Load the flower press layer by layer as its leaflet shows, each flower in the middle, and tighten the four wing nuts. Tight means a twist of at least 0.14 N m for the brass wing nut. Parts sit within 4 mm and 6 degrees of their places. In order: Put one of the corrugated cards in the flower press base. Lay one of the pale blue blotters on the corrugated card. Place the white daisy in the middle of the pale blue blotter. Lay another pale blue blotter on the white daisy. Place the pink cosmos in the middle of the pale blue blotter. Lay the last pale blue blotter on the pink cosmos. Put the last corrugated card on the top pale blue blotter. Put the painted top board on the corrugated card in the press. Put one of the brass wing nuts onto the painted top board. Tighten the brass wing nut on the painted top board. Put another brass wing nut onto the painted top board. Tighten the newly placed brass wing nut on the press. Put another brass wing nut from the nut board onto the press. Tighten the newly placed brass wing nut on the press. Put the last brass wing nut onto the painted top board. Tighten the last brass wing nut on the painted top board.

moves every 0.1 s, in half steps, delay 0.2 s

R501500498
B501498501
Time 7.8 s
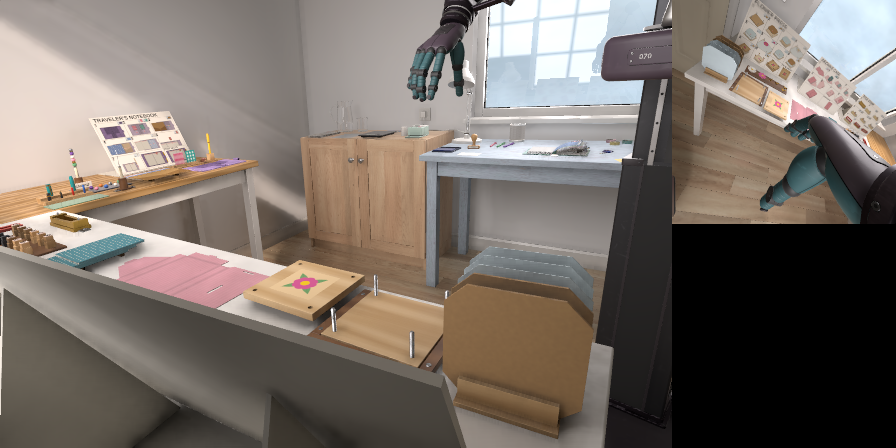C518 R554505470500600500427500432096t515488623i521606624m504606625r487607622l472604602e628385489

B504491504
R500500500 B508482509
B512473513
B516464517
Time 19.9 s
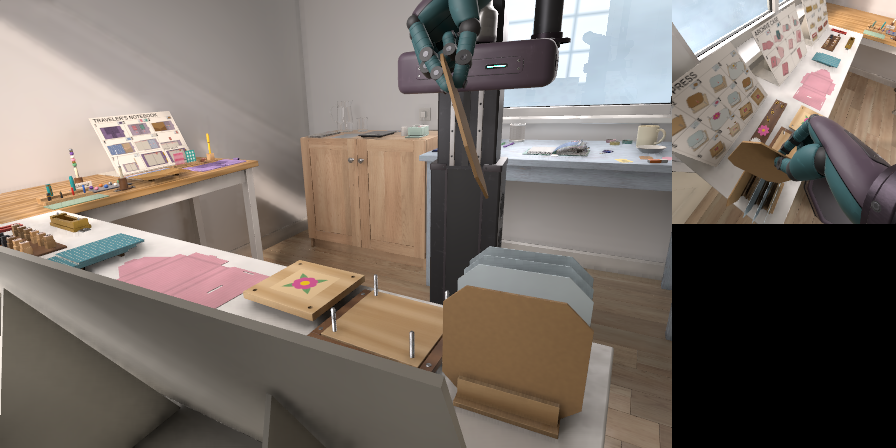C518 R528500368500583444416530545000t515541624i516554626m506545564r490541558l478541552e488426439

R482598556455600463500e461602530
R487600549452600461500e463612538
R489602543453596459500e467620550
R491604539454592457500
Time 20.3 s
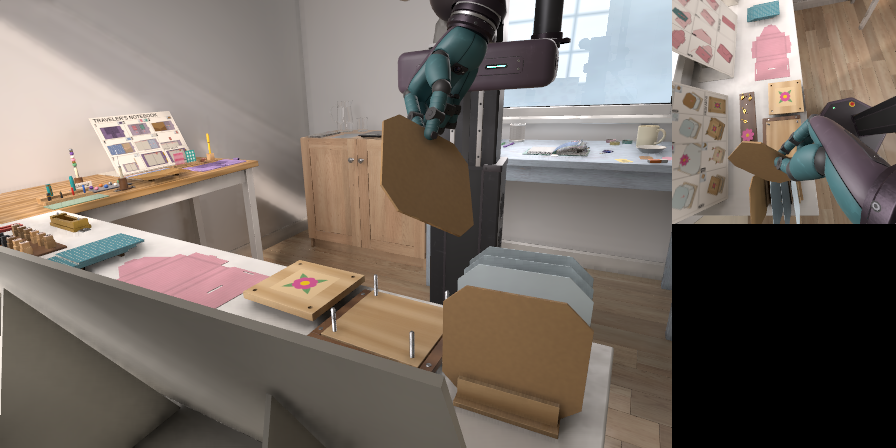C518 R524516377478568431459558570000t515541624i516554626m506545564r490541558l478541552e482440442

R491612535460578459500
R492622531465560462500
R494618527472538470500e494606582
R497600519480520480500
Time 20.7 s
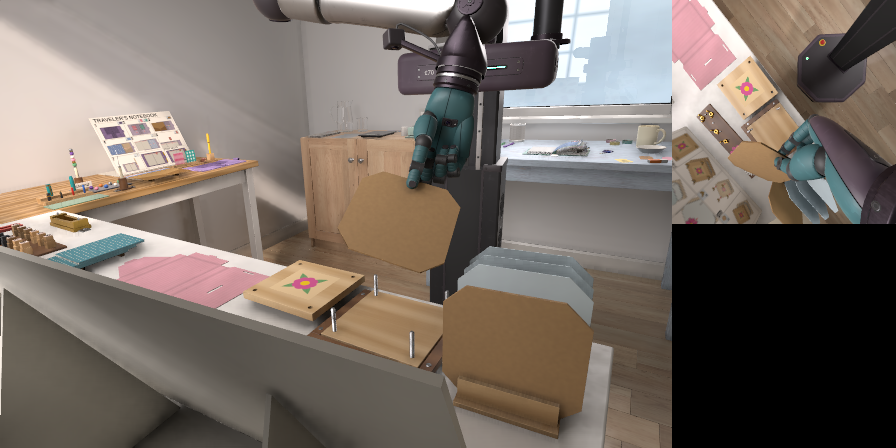C518 R521533384455557432511580560000t515541624i516554626m506545564r490541558l478541552e477460452

R498568513487506487500
R500536507
hold
R501502503500500500500
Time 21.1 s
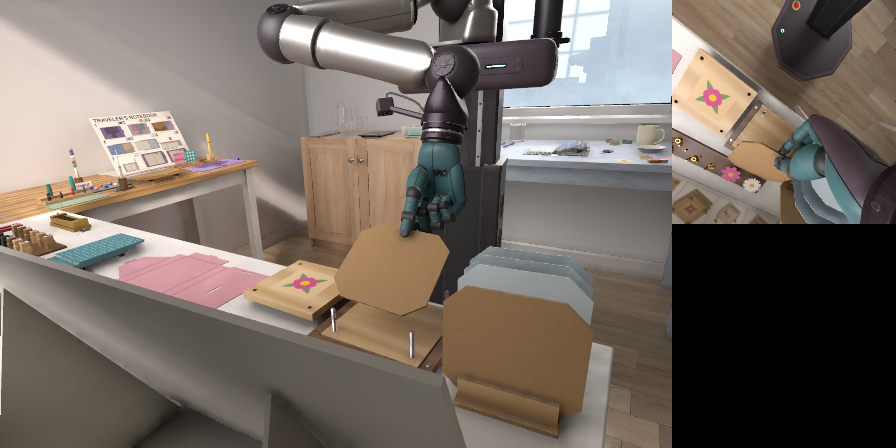C518 R520550387451555432531584545000t515541624i516554626m506545564r490541558l478541552e477475463

hold
hold
hold
hold
hold
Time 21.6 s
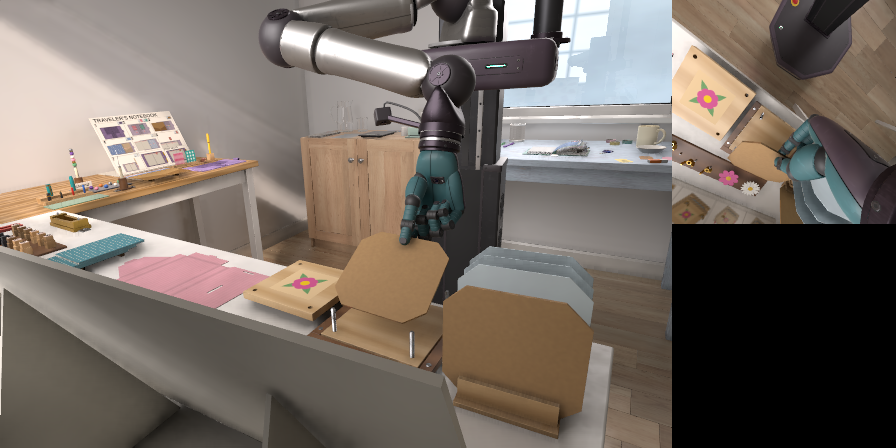C518 R520552387451555432532584544000t515541624i516554626m506545564r490541558l478541552e477476464

hold
R501514503497502498500
R501528503496504495500
R499544502496506492500
R497548498496506492500
R498548496496504495500
R499544497
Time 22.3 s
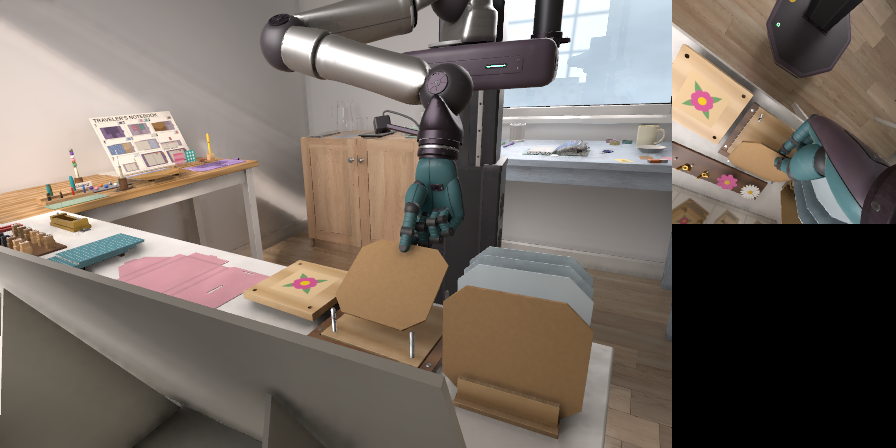C518 R520557387451554432535584542000t515541624i516554626m506545564r490541558l478541552e477480466

R502542504
R506542509
R508542513
R508540513
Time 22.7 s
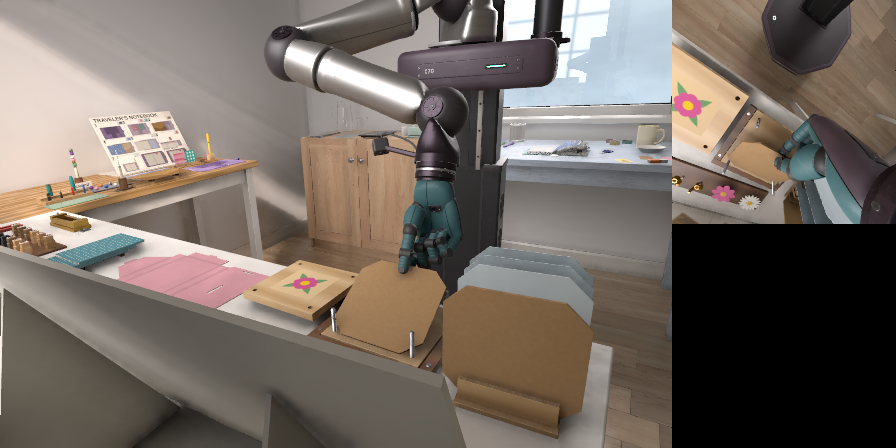C518 R519564387451554432537584540000t515541624i516554626m506545564r490541558l478541552e478483467

R507534512
R506526509
R504516505t502507498r500501500
hold
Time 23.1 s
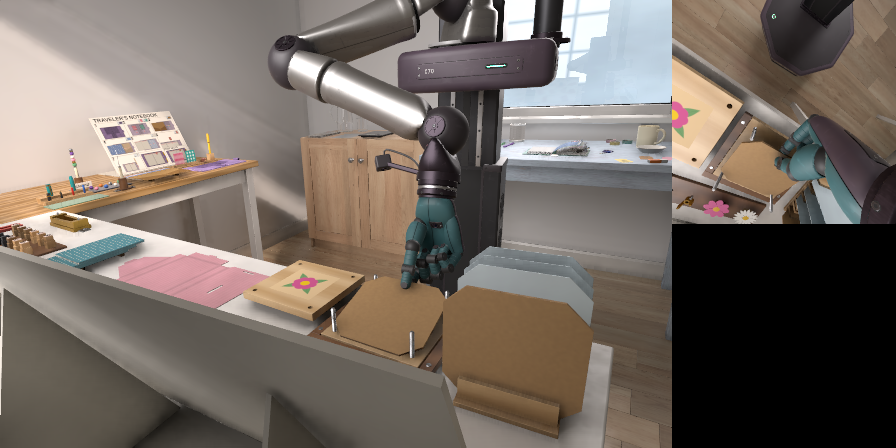C518 R521571389451554432537584540000t515541624i516554626m506545564r490541558l478541552e480488467

hold
hold
Rt502506498i501493498
Rt500502499i500498499
Rt500499500i500501500
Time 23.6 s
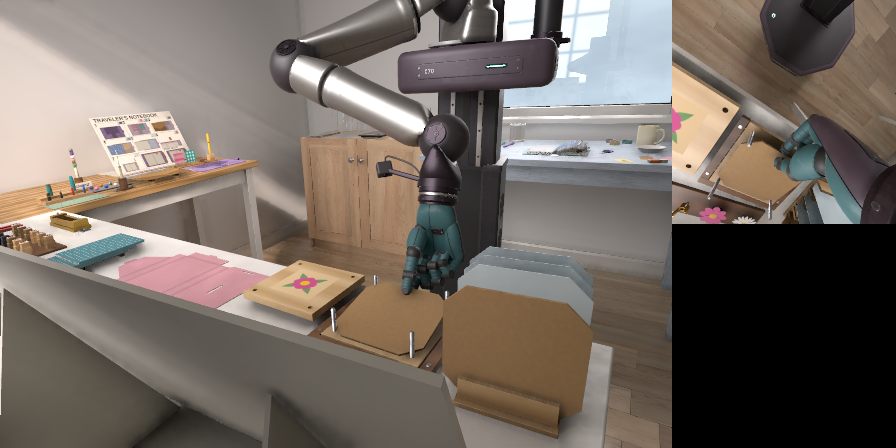C518 R521573389451554432537584540000t515540625i516555626m506545564r490542558l478541552e480489467

Rt500497500i500503500
Rt500495500i499504500
Rt500494500i499504499m500500502r500498503l500500502
Rt500497500i500502499m500497505r500497504l500499503
Rm500499504r500499506
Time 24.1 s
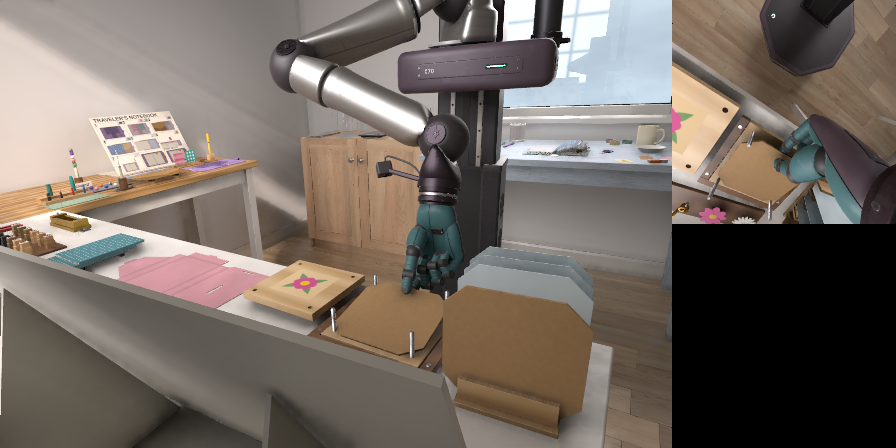C518 R521573389451554432537584540000t515537624i516557626m506545564r490542558l478541552e480488467

Rt500501500
R502500504m500500502r500501503l500500502
R504500508i500499500m500500502r500500502
R511500517m500500502r500500502
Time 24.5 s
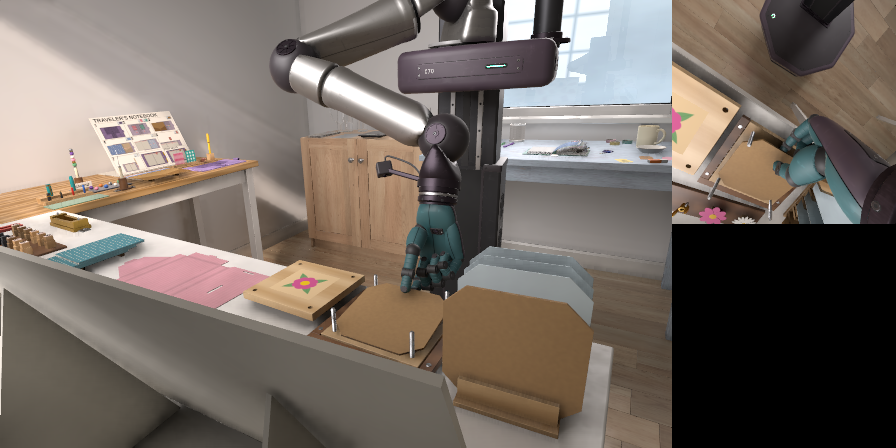C518 R521573389451554432537584540002t515534624i516559625m506544569r490540563l478540555e480488467

R517500525m500500502l501500502
R522494532501494503500m500500502
R525488535504484508500m500500502
R520468525510462518500m500500502l500500501e490460472
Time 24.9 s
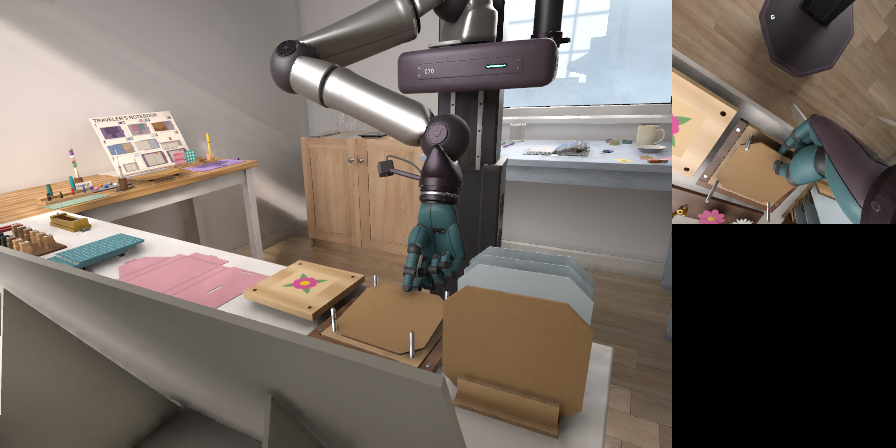C518 R522573391451554432537584540001t515535624i516559625m506543571r490540566l478540557e480489468

R512450510517440528500e485426442
R508434491522422536500l500499501
R507426476525410543500
R509424465525406545500
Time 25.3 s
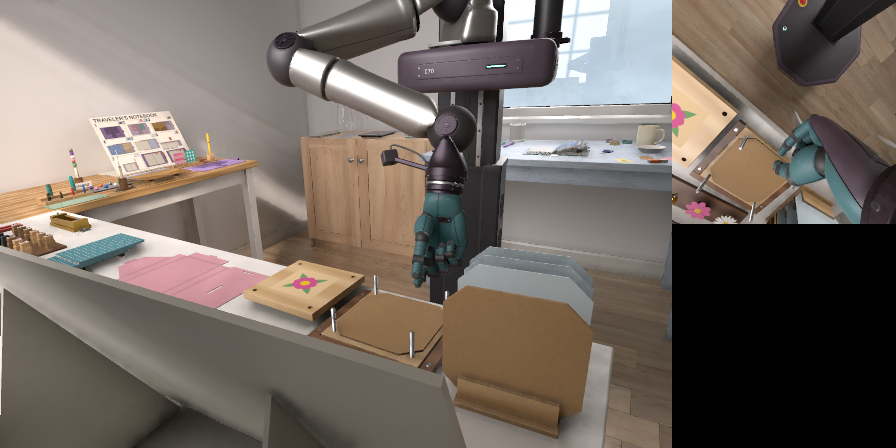C518 R526569395459554426522584549001t515535624i516558625m506543574r490540566l478540559e478484465

R510426456527404546500
R513430451527406546500
R514434447525406545500e549372408
R517438442525406545500e556380419
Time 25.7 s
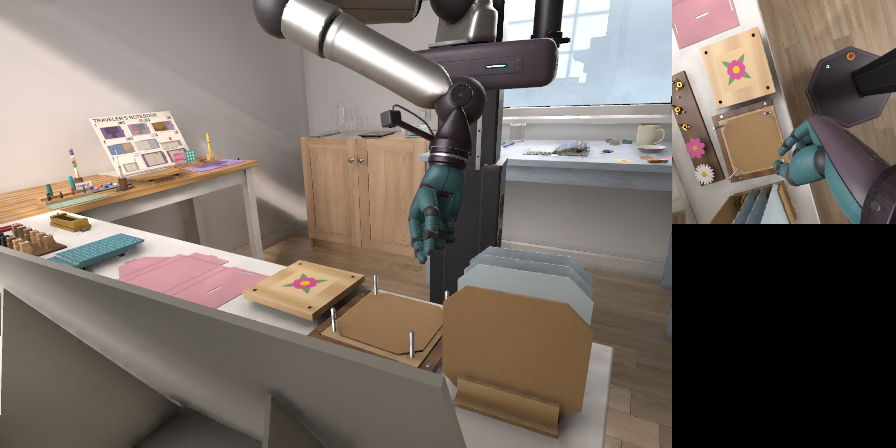C518 R528557389487559420472575560001t515535624i516558625m506543574r490540566l478539560e478462447

R518440437526406544500e562382431
R521442432527404546500e568386437
R521444428527402546500
R524450427527402546500
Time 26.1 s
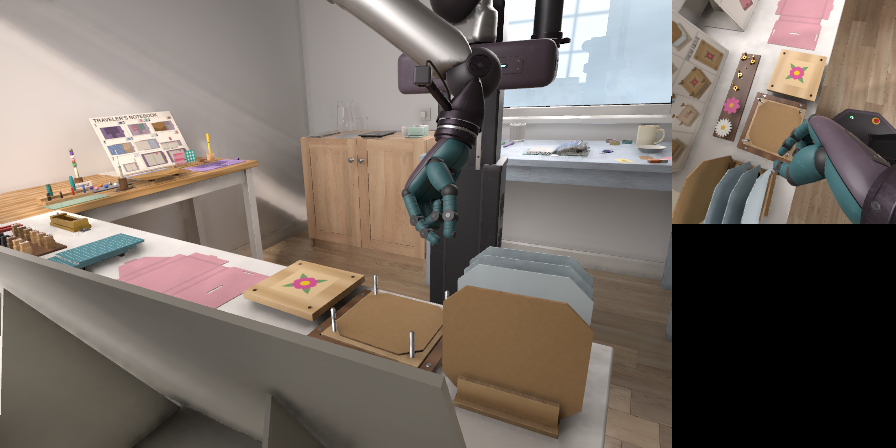C518 R531547380512571430426553542001t515535624i516558625m506543574r490540566l478539560e487441432

R525452426525404545500
R528458425525404545500
R529464423525406545500e573438466
R531472420525406545500e571454465
